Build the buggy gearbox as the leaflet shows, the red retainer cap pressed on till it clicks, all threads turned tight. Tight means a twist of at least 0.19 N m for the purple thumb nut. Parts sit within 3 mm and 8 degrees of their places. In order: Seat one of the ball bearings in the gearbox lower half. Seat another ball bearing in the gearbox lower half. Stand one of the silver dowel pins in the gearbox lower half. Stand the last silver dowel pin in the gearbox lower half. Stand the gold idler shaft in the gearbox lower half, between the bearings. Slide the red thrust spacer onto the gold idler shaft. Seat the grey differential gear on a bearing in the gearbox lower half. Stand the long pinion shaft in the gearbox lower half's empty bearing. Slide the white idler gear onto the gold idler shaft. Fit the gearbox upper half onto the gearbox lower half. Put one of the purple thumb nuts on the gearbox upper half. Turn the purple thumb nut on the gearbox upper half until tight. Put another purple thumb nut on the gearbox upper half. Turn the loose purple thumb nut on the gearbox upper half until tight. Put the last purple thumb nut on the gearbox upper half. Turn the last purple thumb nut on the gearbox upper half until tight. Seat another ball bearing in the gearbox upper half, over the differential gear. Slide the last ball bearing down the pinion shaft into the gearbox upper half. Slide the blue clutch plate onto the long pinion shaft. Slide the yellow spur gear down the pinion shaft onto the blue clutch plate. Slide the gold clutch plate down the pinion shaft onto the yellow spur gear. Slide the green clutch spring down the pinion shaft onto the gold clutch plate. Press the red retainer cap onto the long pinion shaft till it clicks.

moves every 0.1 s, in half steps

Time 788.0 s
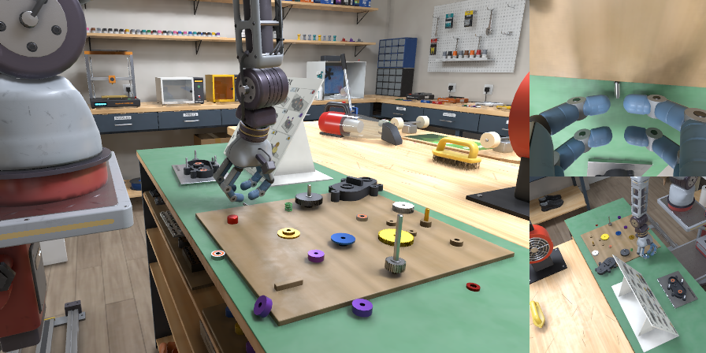C516 R492566454482594529415500447012t518486631i518514631m482514630r482486631e490413425

R497520501
hold
hold
R500500500
hold
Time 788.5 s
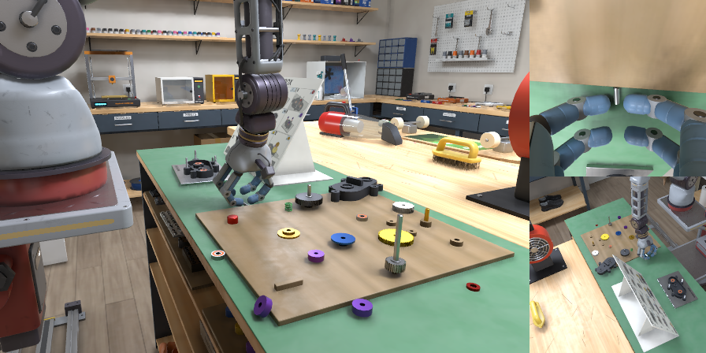C516 R491568454482594529415500447012t518486631i518514631m482514630r482486631e491415426

hold
R500502500
R500504500
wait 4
R500502500
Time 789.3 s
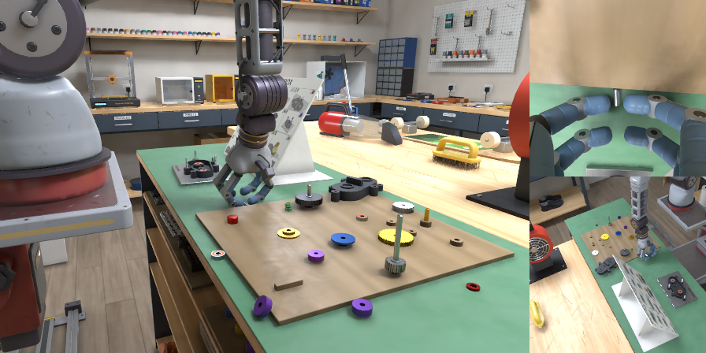C516 R491568454482594529415500447012t518486631i518514631m482514630r482486631e491416427

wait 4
R500502500
hold
hold
hold
Rt500504500i500497500m500497500r500503500
Rt500505500i500495500m500495500r500505500
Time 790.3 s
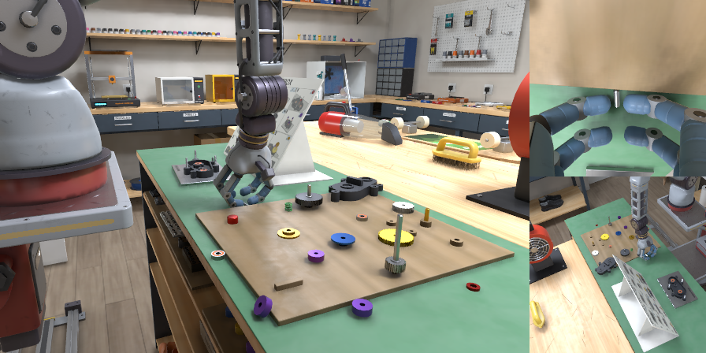C516 R492569454482594529415500447010t518487630i518513631m482514630r482487630e492416427

Rt500505500
Rt500504500i500495500m500495500r500505500
Rt500503500i500495500m500495500r500505500
Rt500498500i500498500m500495500r500505500
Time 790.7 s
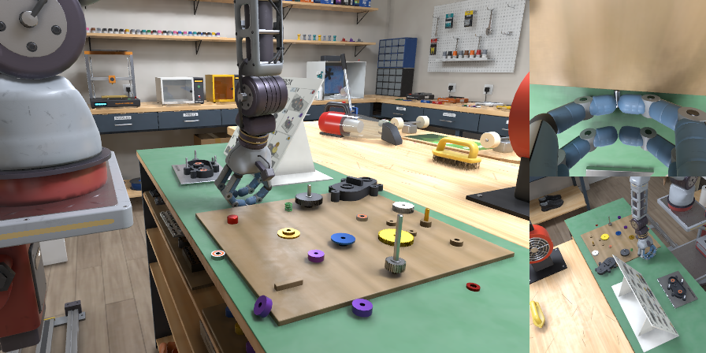C516 R491569454482594529415500447001t518492631i518508631m482508630r482492631e492416427

Rt500500499i500498499m500499499r500501499
Rt500501499i500497498m500499498r500502498
Rt500503499i500497498m500498498r500503498
hold
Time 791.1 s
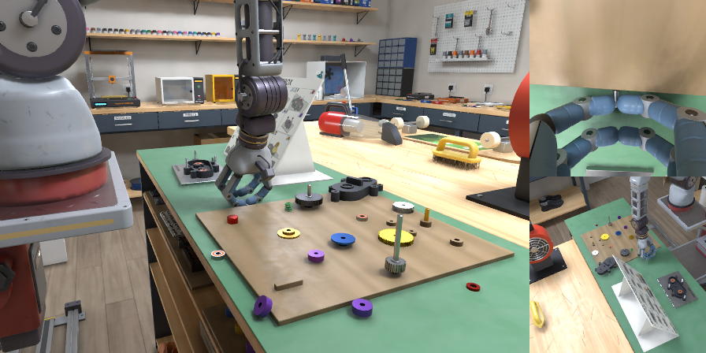C516 R492569454482594529415500447001t518491630i518508631m482507630r482494630e492416427

hold
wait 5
R500498500505502503500
R500496500511504505500
R503494499517506511500
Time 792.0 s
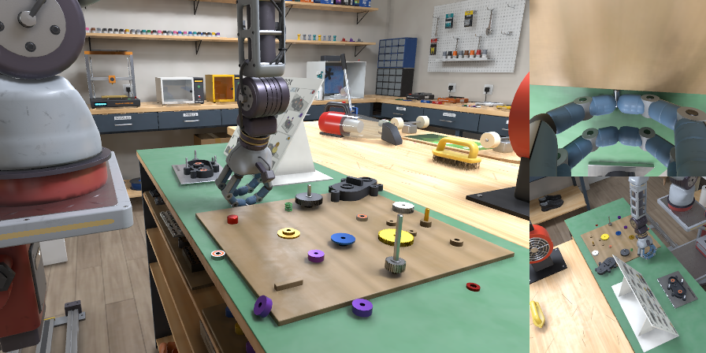C516 R491568455480592534414500449000t518491631i518508631m482507630r482494630e493417425

R503492499523506513500
R504490497528508516500
R504490497532508516500
R505490498532508516500
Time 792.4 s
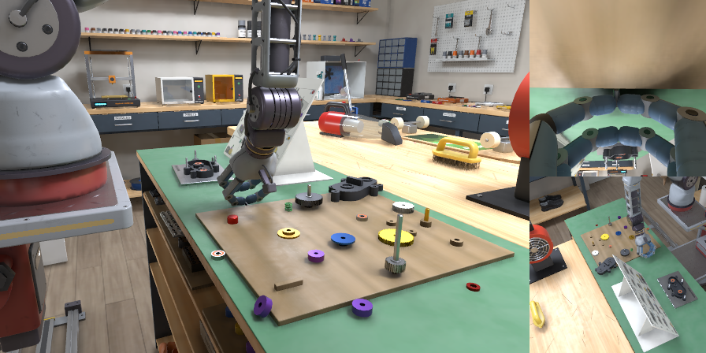C516 R492566454473580553412501453000t518491631i518508631m482507630r482494630e502420419

R505492498532508518500
R504494495530508517500
R504496495527508513500
R504496497516506508500
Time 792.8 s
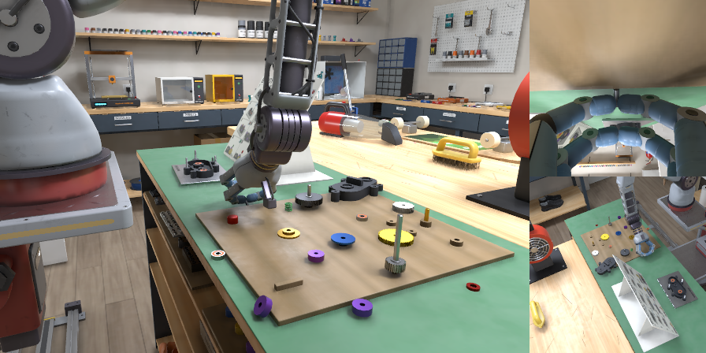C516 R493564454469565569409500458000t518491631i518508631m482507630r482494630e512428412

hold
R500498500502500501500
hold
hold
R499502497
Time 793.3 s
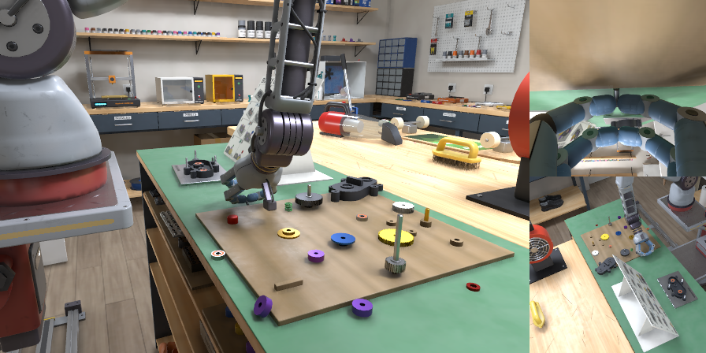C516 R493564454468564570409500459000t518491631i518508631m482507630r482494630e513429411

R500502496
R502500496
R502498496
R503498495
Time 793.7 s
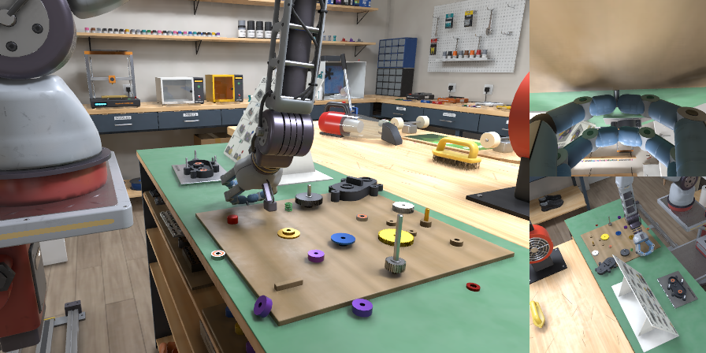C516 R493564453468564570409500459000t518491631i518508631m482507630r482494630e513429410

R503496495
R503496495
R503496495
R503498495
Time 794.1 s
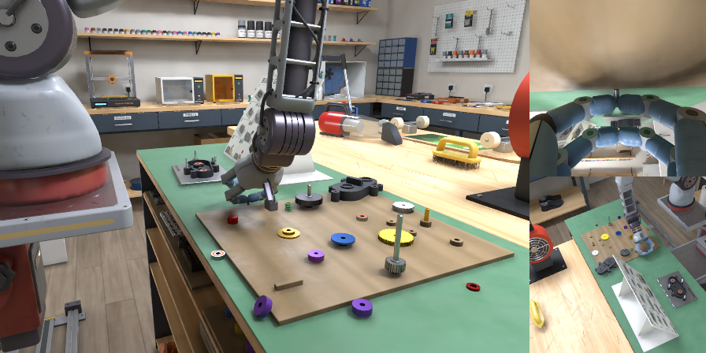C516 R494563452468564570409500459000t518491631i518508631m482507630r482494630e513428408

R503498495
R503498495
R503498495
R502500496
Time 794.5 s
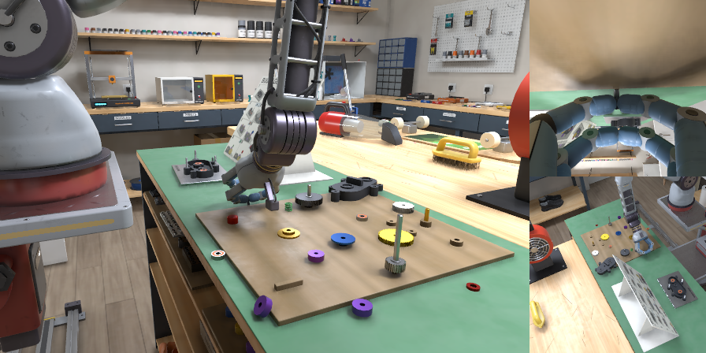C516 R494563451468564570409500459000t518491631i518508631m482507630r482494630e514428407

hold
R499500502
R497498505
R496498509
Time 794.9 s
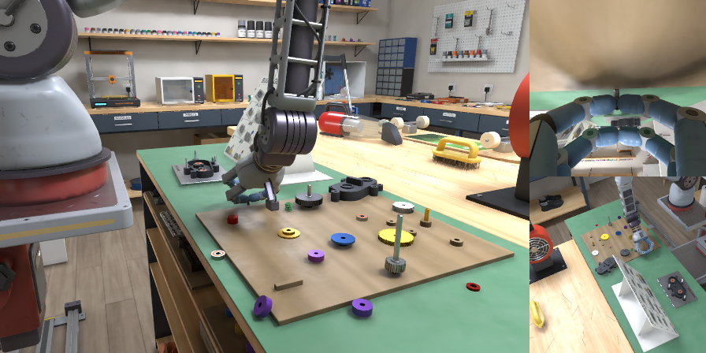C516 R494562451468564570409500459000t518491631i518508631m482507630r482494630e513428407

R494498513
R493498514
R495498515
R496498509
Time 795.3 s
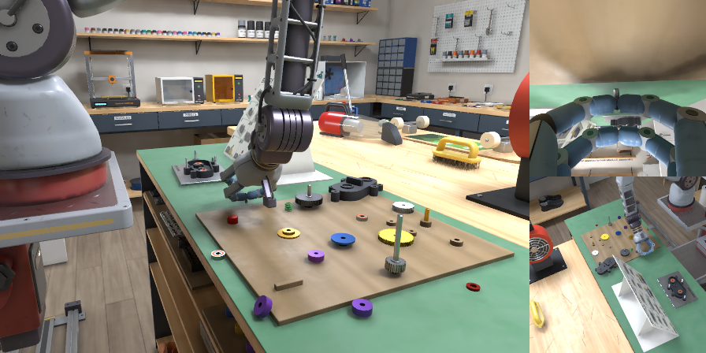C516 R493562454468564570409500459000t518491631i518508631m482507630r482494630e512427410

hold
R500500500
hold
hold
R503504495
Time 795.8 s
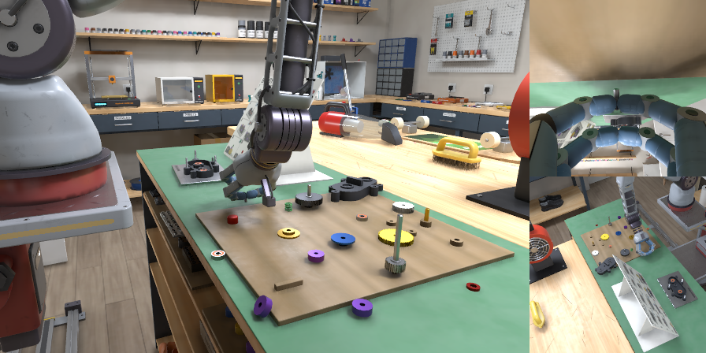C516 R493562455468564570409500459000t518491631i518508631m482507630r482494630e512427411

R505508489
R506508487
R504506491
R503504493
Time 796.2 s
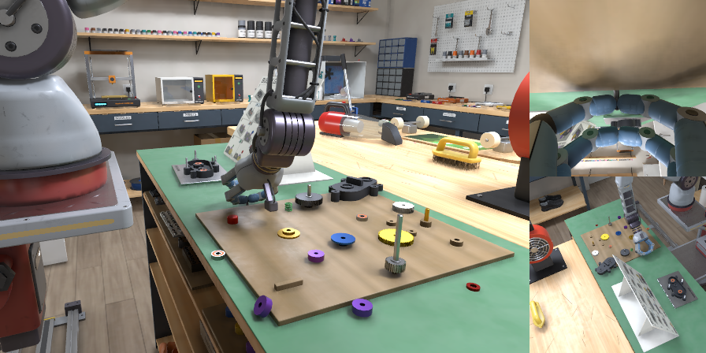C516 R494564452468564570409500459000t518491631i518508631m482507630r482494630e513429409

R503502493
R503500495
R503498495
hold
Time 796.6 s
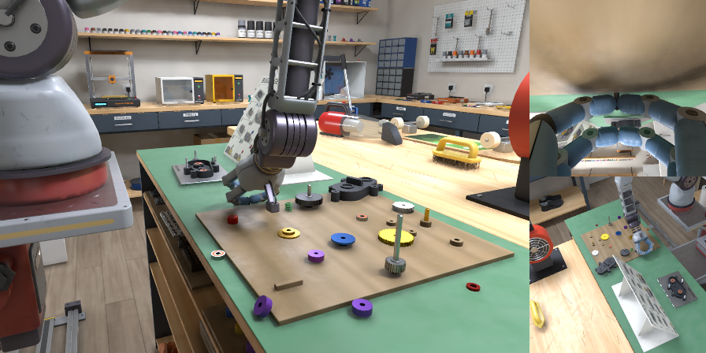C516 R494563451468564570409500459000t518491631i518508631m482507630r482494630e514429408

R500500496
R501500498
hold
R499500502
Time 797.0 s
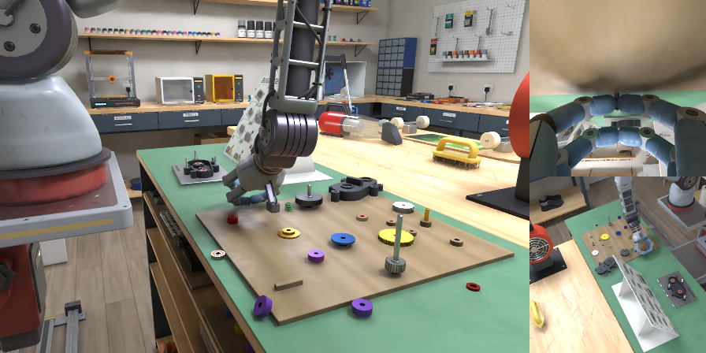C516 R494563451468564570409500459000t518491631i518508631m482507630r482494630e514429407

R497498505
R495498511
R493498514
R493498514
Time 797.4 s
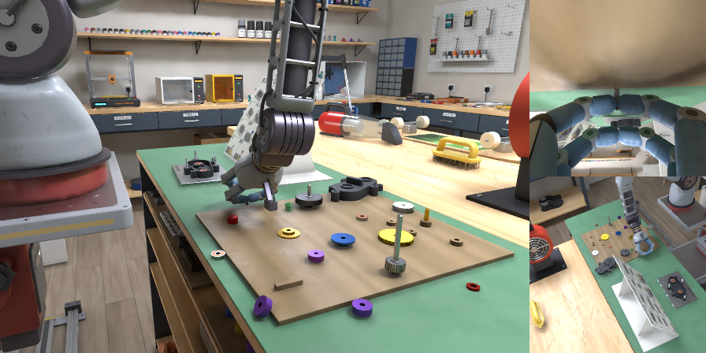C516 R493563453468564570409500459000t518491631i518508631m482507630r482494630e513428409

R494496513
R496498509
hold
hold
hold
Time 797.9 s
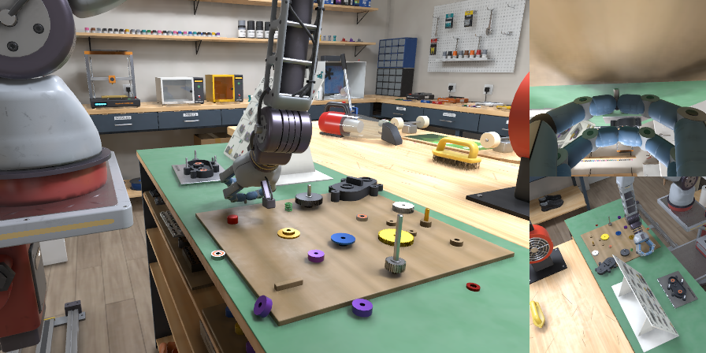C516 R492563455468564570409500459000t518491631i518508631m482507630r482494630e512428411

R503502493
R506504487
R507504486
R506502487
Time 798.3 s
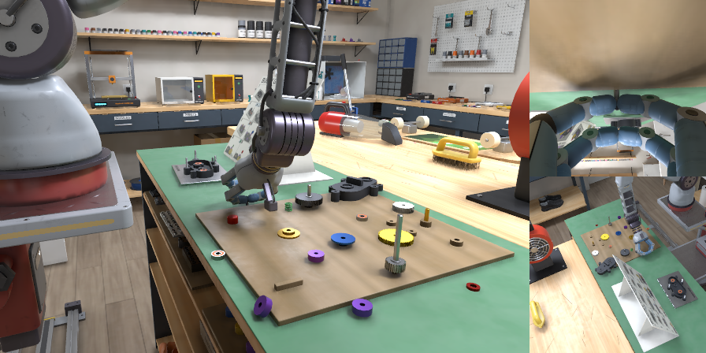C516 R494563452468564570409500459000t518491631i518508631m482507630r482494630e513429409

R505502489
R504500491
R503500495
hold
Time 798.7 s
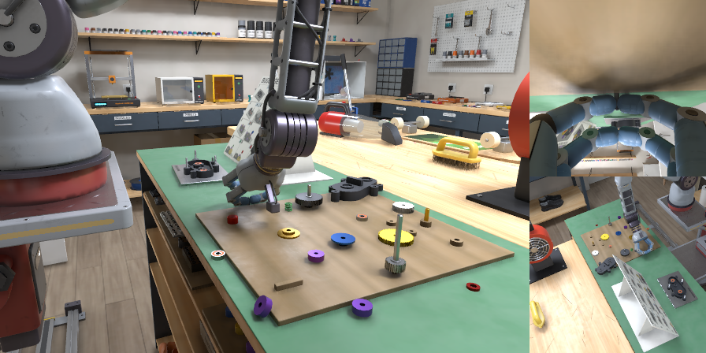C516 R494563451468564570409500459000t518491631i518508631m482507630r482494630e514429407

hold
hold
R501500498
hold
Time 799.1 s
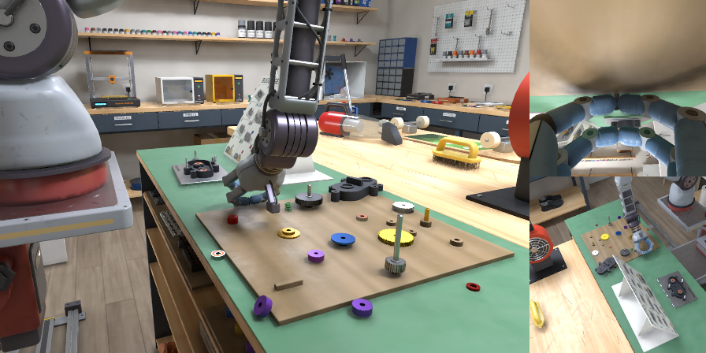C516 R495563450468564570409500459000t518491631i518508631m482507630r482494630e514429407

R502500496
hold
hold
hold
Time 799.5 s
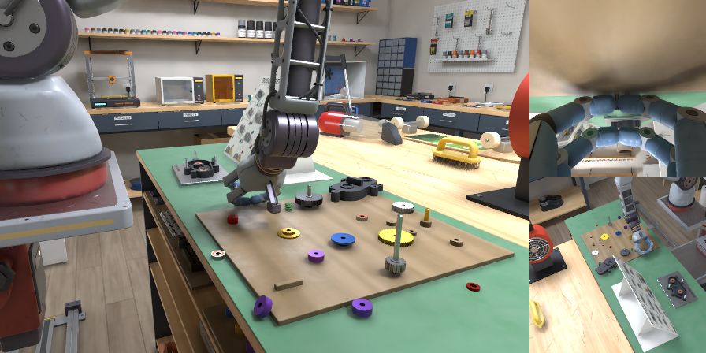C516 R495563450468564570409500459000t518491631i518508631m482507630r482494630e515429406

R502500496
hold
R502500496
hold
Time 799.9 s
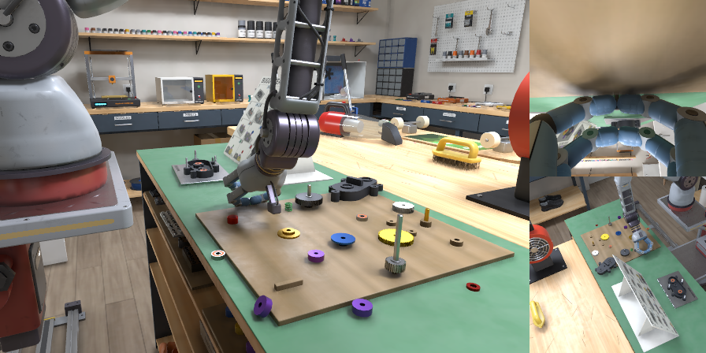C516 R495563449468564570409500459000t518491631i518508631m482507630r482494630e515429406

hold
hold
R498498504
R497498507
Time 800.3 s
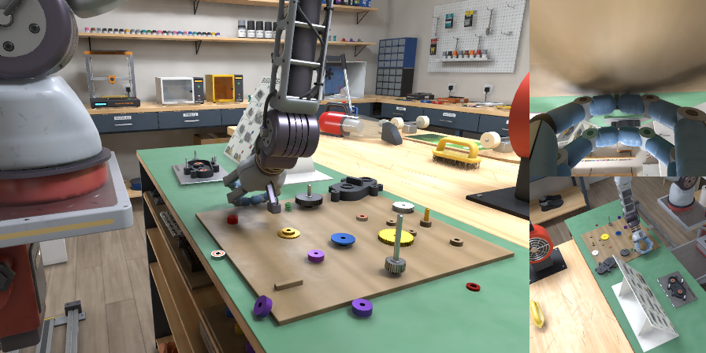C516 R495563450468564570409500459000t518491631i518508631m482507630r482494630e515429406

R494498513
R493498514
R491498518
R491498518
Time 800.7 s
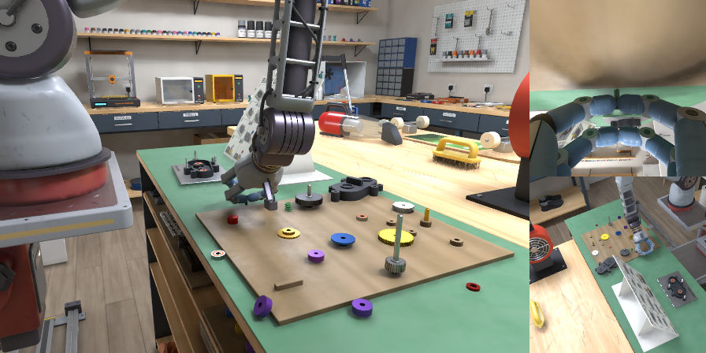C516 R493563453468564570409500459000t518491631i518508631m482507630r482494630e513428409

hold
R498500504
hold
hold
R500502500496500498500
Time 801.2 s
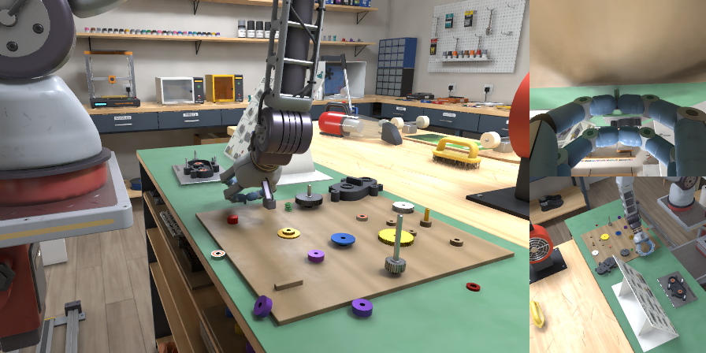C516 R493563454468564570409500459000t518491631i518508631m482507630r482494630e512428410

R497504501495500497500
R497506501
R500508500
hold
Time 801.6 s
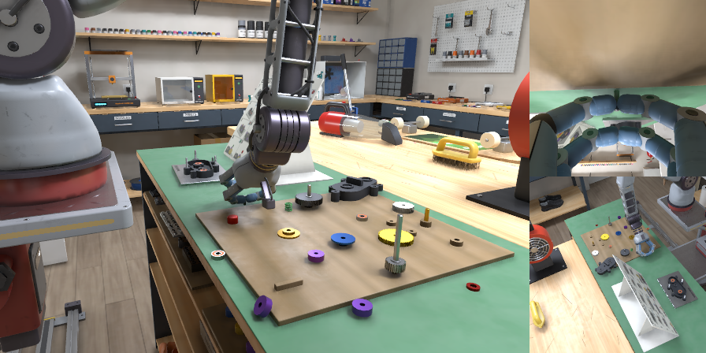C516 R492564454469566568409500459000t518491631i518508631m482507630r482494630e512428412

hold
hold
Rt500501499i500499499m500499499r500501499
Rt500500501i500499500m500499500r500501500
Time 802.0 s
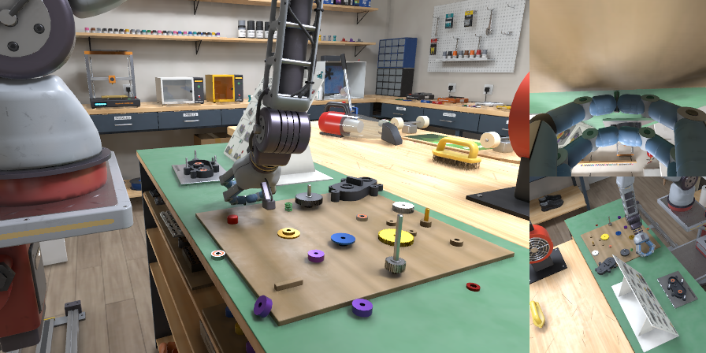C516 R493564454469566568409500459000t518491631i518508631m482507630r482494630e512428412

Rt500499500i500501500m500501500r500499500
Rr500499500
Rt500498500i500502500m500502500r500497500
Rt500495500i500506500m500505500r500493500
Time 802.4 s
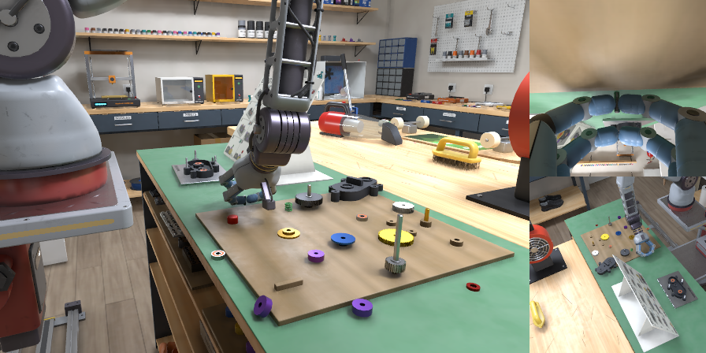C516 R493564454469566568409500459002t518491631i518508631m482508630r482493631e512428412

Rt500495500i500506500m500506500r500493500
Rm500505500
Rr500497500
hold
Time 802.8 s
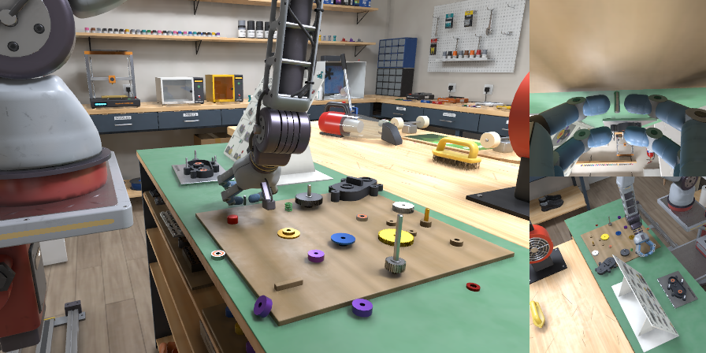C516 R493564454469566568409500459013t518485631i518515631m482514630r482485631e512428412

hold
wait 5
R500494500
R501480498
R502466496
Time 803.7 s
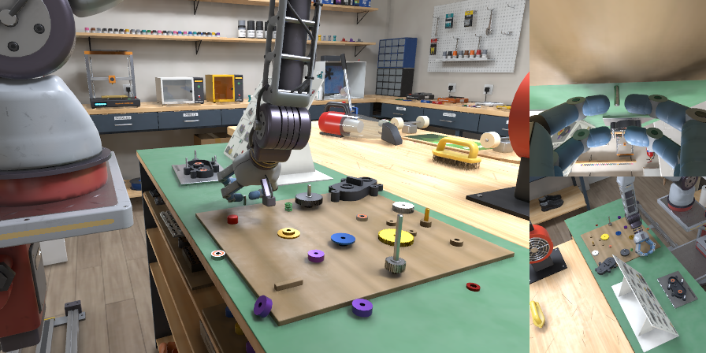C516 R493562454469566568409500459013t518485631i518515631m482514630r482485631e511427411

R503458495
R502466496
hold
hold
